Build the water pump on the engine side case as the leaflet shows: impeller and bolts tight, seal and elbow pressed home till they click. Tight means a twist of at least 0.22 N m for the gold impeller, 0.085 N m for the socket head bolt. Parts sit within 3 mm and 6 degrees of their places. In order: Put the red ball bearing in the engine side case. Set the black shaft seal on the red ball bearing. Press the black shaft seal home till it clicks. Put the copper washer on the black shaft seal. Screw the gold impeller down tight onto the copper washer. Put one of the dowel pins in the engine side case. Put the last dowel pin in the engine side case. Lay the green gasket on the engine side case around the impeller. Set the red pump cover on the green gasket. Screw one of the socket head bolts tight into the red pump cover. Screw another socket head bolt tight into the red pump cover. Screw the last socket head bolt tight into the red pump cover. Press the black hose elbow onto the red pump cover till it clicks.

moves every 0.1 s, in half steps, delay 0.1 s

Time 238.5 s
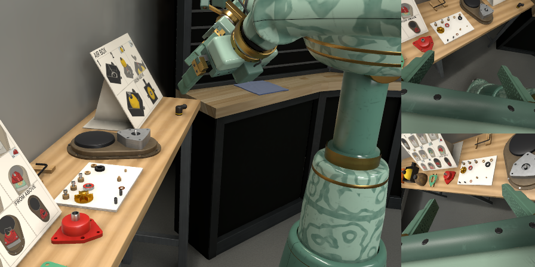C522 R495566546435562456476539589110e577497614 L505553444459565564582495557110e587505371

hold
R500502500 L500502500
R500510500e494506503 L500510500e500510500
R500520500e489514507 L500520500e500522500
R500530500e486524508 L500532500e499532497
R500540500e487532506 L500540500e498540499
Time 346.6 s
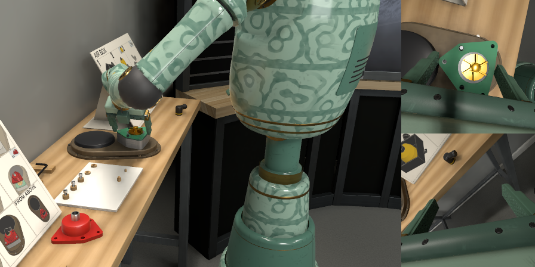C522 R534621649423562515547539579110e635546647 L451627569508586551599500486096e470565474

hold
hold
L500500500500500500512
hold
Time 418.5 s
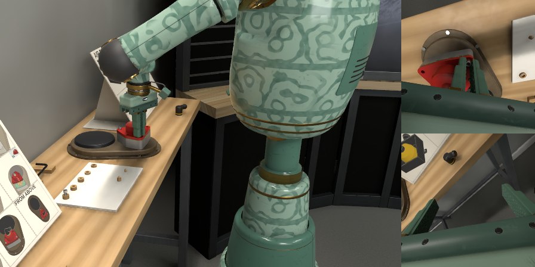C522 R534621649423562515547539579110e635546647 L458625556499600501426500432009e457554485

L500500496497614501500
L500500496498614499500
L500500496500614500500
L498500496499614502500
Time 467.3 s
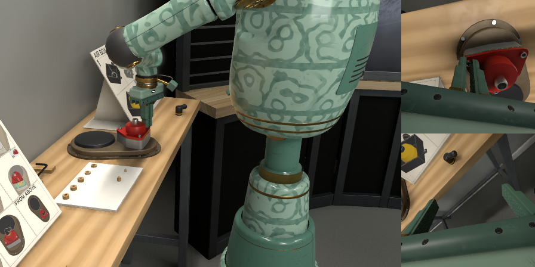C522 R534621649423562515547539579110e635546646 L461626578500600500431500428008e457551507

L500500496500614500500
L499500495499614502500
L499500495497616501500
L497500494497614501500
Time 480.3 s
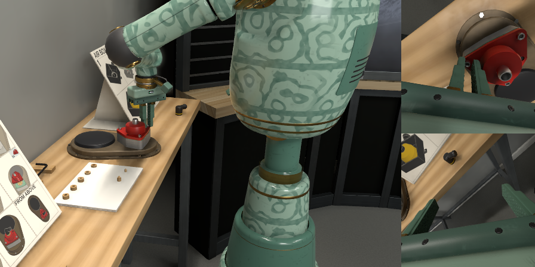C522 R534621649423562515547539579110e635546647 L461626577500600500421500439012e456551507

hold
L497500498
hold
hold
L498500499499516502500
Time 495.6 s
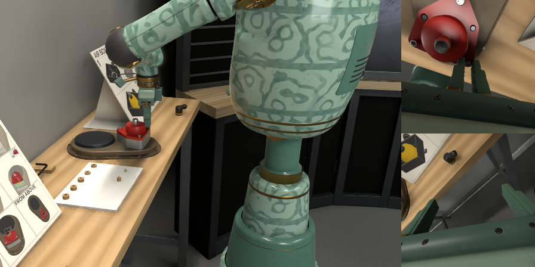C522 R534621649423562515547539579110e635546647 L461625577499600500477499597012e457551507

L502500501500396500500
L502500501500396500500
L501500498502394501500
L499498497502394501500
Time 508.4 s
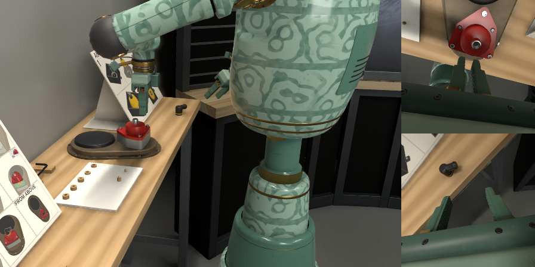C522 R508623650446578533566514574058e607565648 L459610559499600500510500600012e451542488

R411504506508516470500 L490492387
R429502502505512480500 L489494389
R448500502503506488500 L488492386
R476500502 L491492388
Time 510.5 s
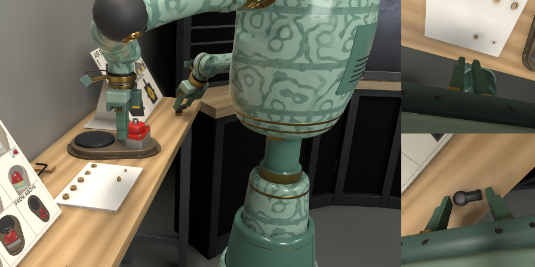C522 R484637656460584537567499574058e576573641 L454607506499600499510501600012e466524440

hold
hold
hold
R500500500500500500460
R500500500500500500460
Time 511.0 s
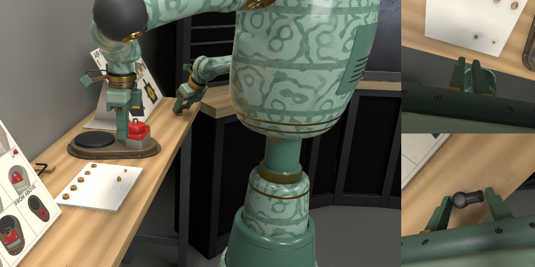C522 R484639656460584537567500574058e576573641 L454607506499600499510501600012e466524440

R500498500500500500460
R500498500500500500490
R500498500500500500490
R500500500500500500490
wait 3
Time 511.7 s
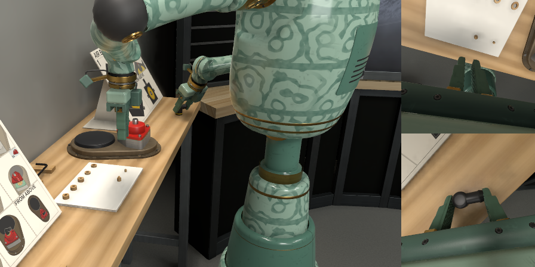C522 R484639656460584537567500574048e575573641 L454607506499600499510501600012e466524440

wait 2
R502466501e510498503
R500430500500498500500
R501404498500492500500
R499394495500486500500
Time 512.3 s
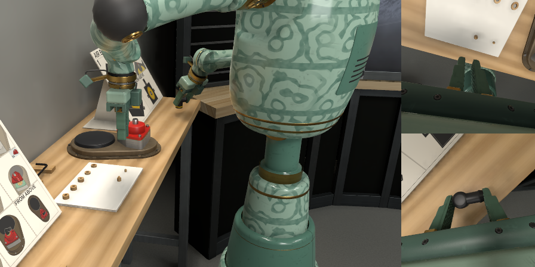C522 R484627656459584536565500576048e578571644 L454607506499600499510501600012e466524440

R493392480500482500500
R486402461500482500500
R478428431501482498500
R470452408499482497500
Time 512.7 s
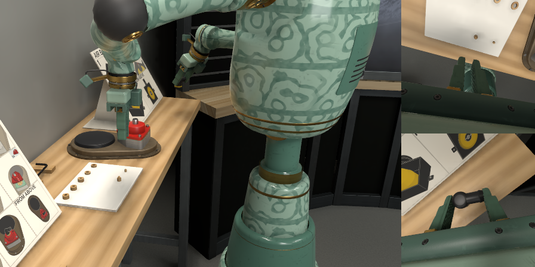C522 R481607648455584530555500583048e576567647 L454607506499600499510501600012e466524440

R467476395498482499500
R466492392500482500500e455524458
R469500391500482500500e457526451
R469500391500482500500e455520450
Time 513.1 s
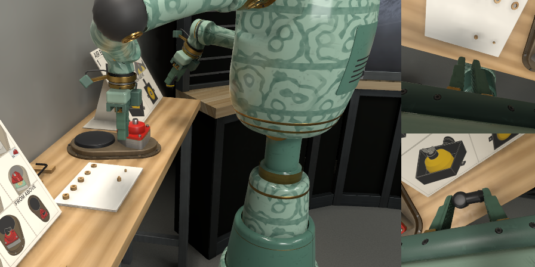C522 R474605625452584524544500590048e567572639 L454607506499600499510501600012e466524440

R466498392499482502500e453514449
R466498392499482502500
R469498391500482500500
R469498391500482500500
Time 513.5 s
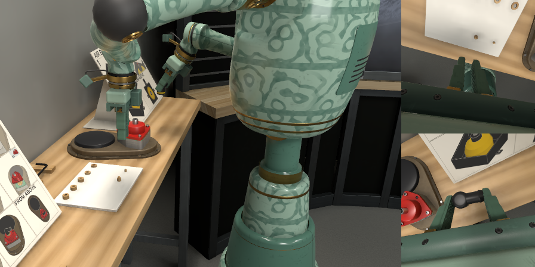C522 R468605603449584518532500595048e557574628 L454607506499600499510501600012e466524440

R467498390500482500500
R468500393499482502500
R468502396499484502500
R472504402497484501500
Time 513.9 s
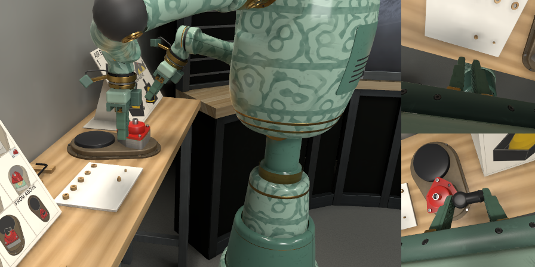C522 R461605580447584511520500598048e547573616 L454607506499600499510501600012e466524441

R479508425500488500500
R488512453
R496510479
hold
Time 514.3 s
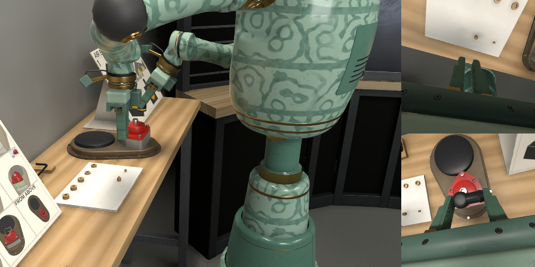C522 R458607569447584509515499599048e542572610 L454607506499600499510501600012e466524441

hold
hold
hold
R484506504
R468516507
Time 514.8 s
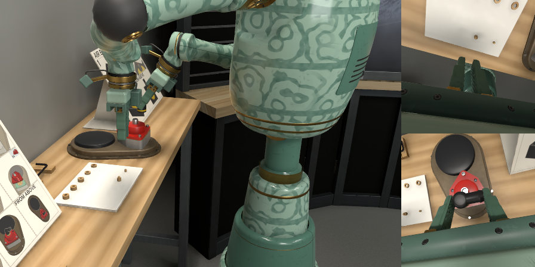C522 R458607569447584508515500599048e541572610 L454607506499600499510501600012e466524440

R473524507
R487528502
R497522501499500502500
R500514500
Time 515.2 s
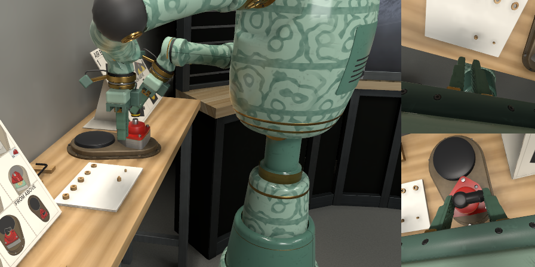C522 R453612570447584509515499599048e540570609 L454607506499600499510501600012e466524440

R500512500
R500512500
R500508500
hold
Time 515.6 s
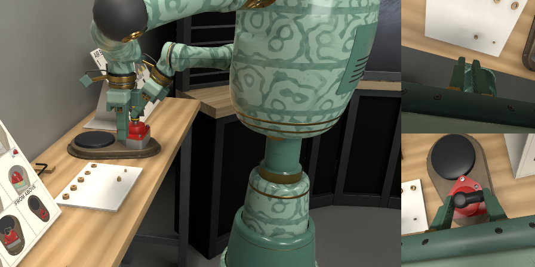C522 R453615570446584508515500599048e540570609 L454607506499600499510501600012e466524440

hold
hold
R502506501
R503512499
R501516498
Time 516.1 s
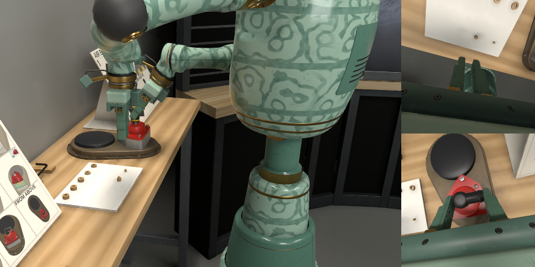C522 R453616570446584508515500599048e540571609 L454607506499600499510501600012e466524440

R501514498
R500516500
R500520500
hold
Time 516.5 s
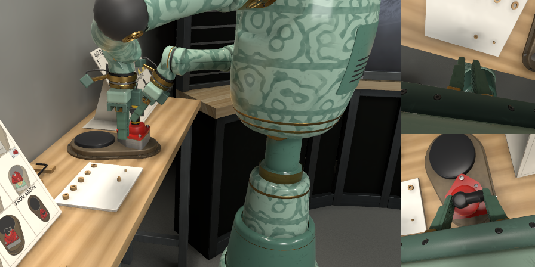C522 R453617570445583508515500599048e540571609 L455607506499600499510501600012e466524441

R502520501
hold
hold
R500510500
R500504500
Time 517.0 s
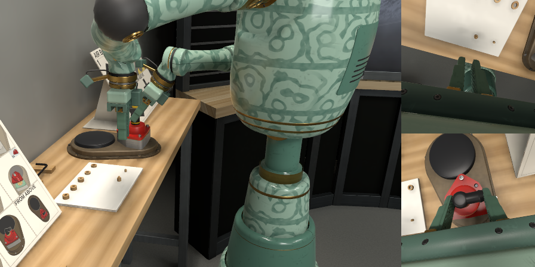C522 R453617570445583508515500599048e540571609 L455607506499600499510501600012e466524441

R500500500
R500496500
hold
hold
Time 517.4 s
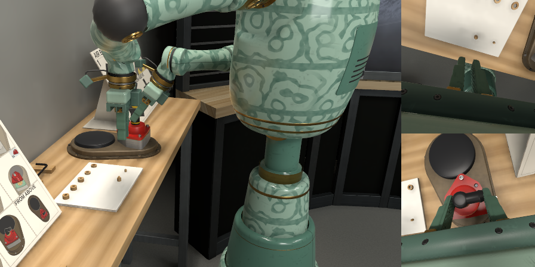C522 R453617570446584508515500599048e540571609 L454607506499600499510501600012e466524440

R500498500
R500498500501500498510
hold
hold
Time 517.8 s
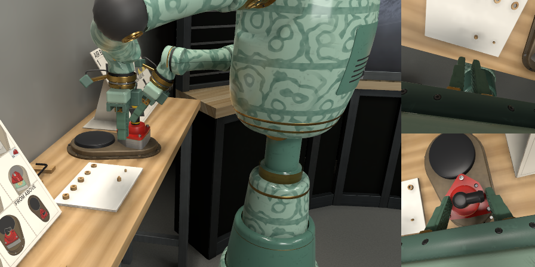C522 R453617570446584508515500599058e540571609 L454607506499600499510501600012e466524440

hold
R502496501
R502472504
R506448513
R518442541e519506532
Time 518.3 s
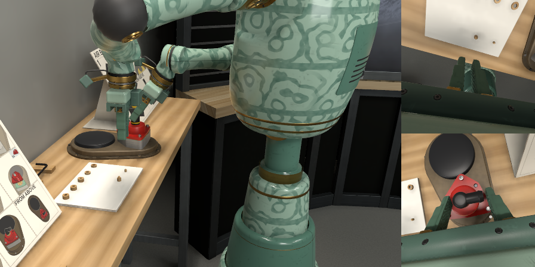C522 R453613570447584508515500599058e540570610 L454607506499600499510501600012e466524440

R530454571
R537470587
R536484588
R530494571500500500500
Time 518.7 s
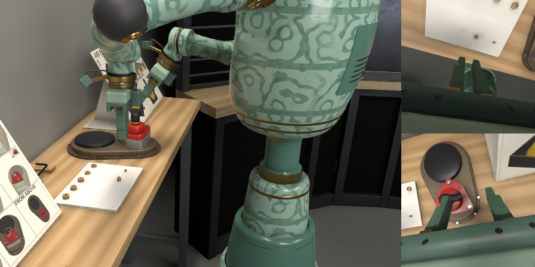C522 R459605584446584508515500599058e547572623 L454607506499600499510501600012e466524440

R522498550
R511498525
hold
R502500501
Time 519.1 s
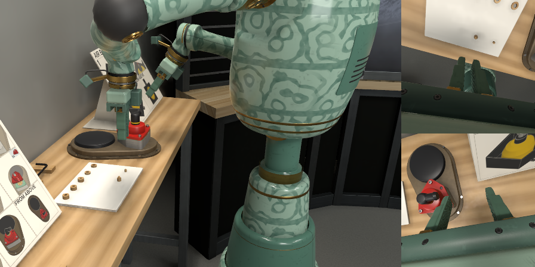C522 R462604594446584508515500599058e551571628 L454607506499600499510501600012e466524440

hold
hold
hold
hold
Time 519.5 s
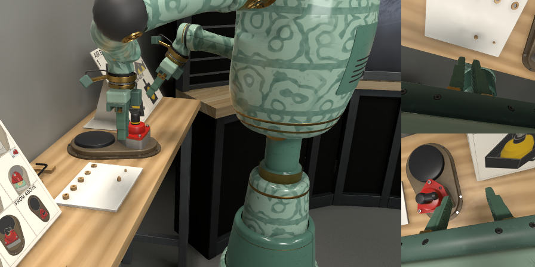C522 R462604594446584508515500599058e551571628 L454607506499600499510501600012e466524440

hold
hold
hold
hold
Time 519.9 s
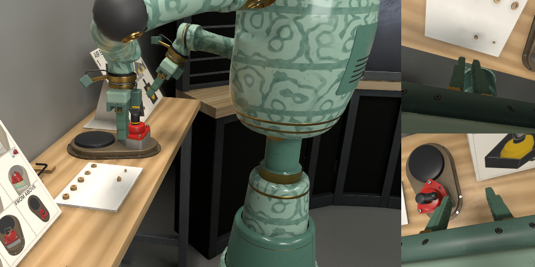C522 R462604594446584508515500599058e551571628 L454607506499600499510501600012e466524440

done
